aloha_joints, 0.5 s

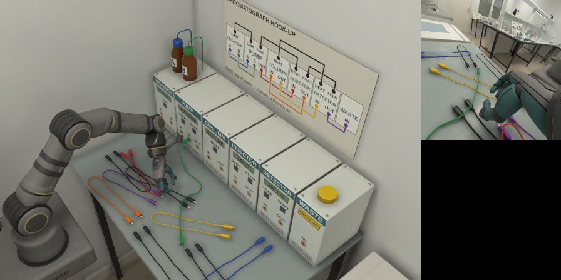R joints -6 37 3 90 142 -84 0, 476 -72 73, 26 -39 -88, -84 -55 -1, 10, tips 14 23 91, 14 55 92, 5 36 62. Torso joints 536. Base. Camera 21 -898 1163, 44 59 -68, 79 -61 -1
[-0.103, 0.653, 0.061, 1.563, 2.480, -1.464, 0.009, 0.12, 0.014, 0.023, 0.091, 0.014, 0.055, 0.092, 0.005, 0.036, 0.062, 0.536, 0.000, 0.000, 0.000]

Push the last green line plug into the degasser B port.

[0.122, 0.807, -0.048, 1.410, 2.700, -1.575, 0.175, 0.13, 0.014, 0.024, 0.091, 0.014, 0.055, 0.091, 0.006, 0.036, 0.062, 0.536, 0.000, 0.000, 0.000]
